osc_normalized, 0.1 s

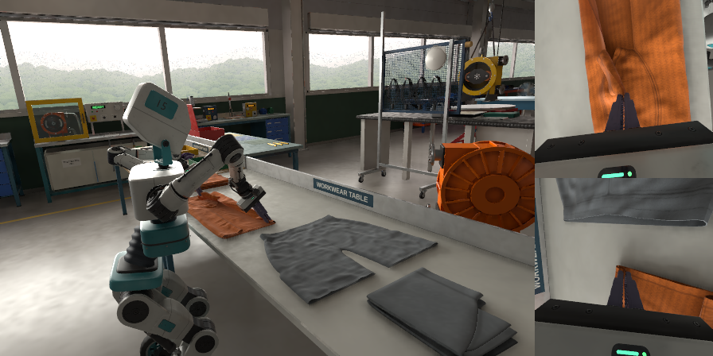R 497 -28 828, 52 13 -85, -82 -21 -53, 5. L 251 442 860, 43 -17 -89, -88 -28 -38, 4. Base. Camera 70 -1451 1417, 29 92 -25, 95 -31 -5

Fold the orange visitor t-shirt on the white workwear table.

[-0.005, -0.003, -0.008, 0.006, -0.020, 0.000, 0.89, -0.022, -0.008, -0.034, -0.001, -0.020, -0.001, 1.00, 0.000, 0.000, 0.000]
